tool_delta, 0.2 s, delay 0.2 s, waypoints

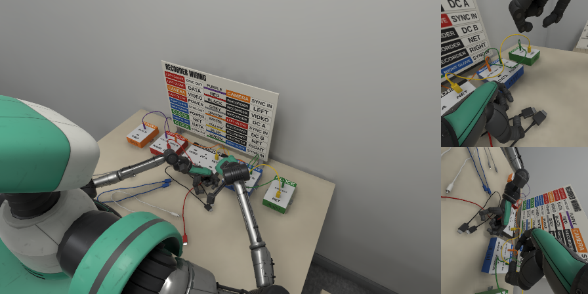R 35 738 583, 37 89 29, -61 0 79, 15, tips 17 26 106, 17 69 108, 6 44 74, -10 40 66, -21 39 59. L -59 882 623, 21 88 -43, -90 0 -44, 19, tips 17 -23 107, 17 -71 108, 6 -43 74, -10 -40 66, -21 -39 60. Base. Camera 917, -1 70 71, 100 1 0

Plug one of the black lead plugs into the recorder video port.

R500500501500500500501t500499501i500500500m500500500r500500500l500500499 L504504513500499500500t500500501i500500500m500500500r500500499l499500499 B500500500
